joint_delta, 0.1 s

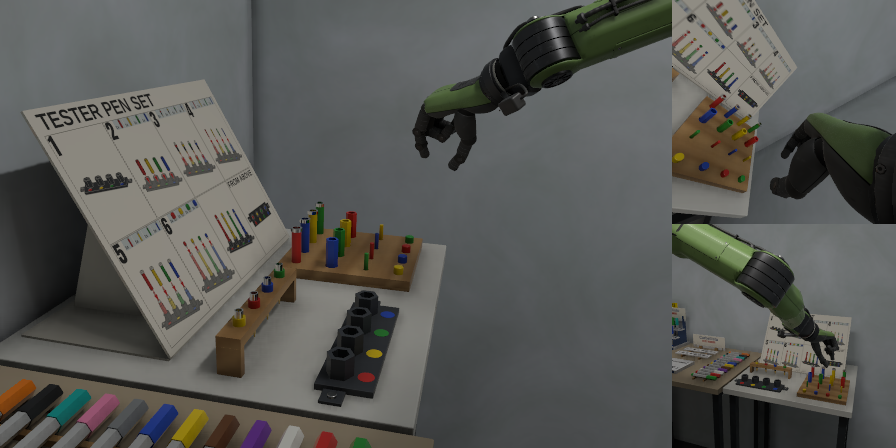R joints -29 68 103 -40 61, 421 -531 1025, 16 -38 -91, 95 -19 24, 19, tips 15 23 124, 16 71 125, 6 44 75, -10 40 66. Torso joints 891. Camera 269 366 1208, 31 -90 -31, -94 -34 3

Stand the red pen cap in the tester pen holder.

R627422425443383490t501510498i501488498m500500498r500500499
